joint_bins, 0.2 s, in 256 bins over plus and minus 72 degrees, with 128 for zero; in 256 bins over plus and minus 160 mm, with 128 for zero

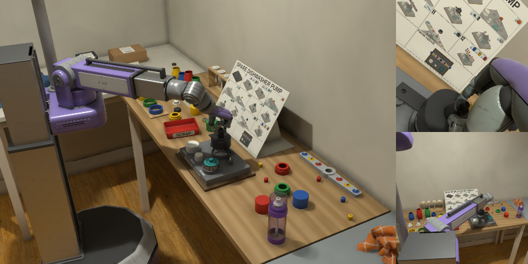R joints 47 93 118 32 -73 -62, 565 -402 989, 0 1 -100, 98 18 0, 3, tips 15 30 121, 15 65 122, 7 33 70, -7 29 64, -17 31 56. Torso joints 662. Base. Camera 109 -1833 1856, 21 84 -50, 96 -27 -5

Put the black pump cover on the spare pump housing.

128 127 128 128 129 128 0 128 128 128 128 128 128 128 128 128 128 128 128 128 128 128 128 128 128 128
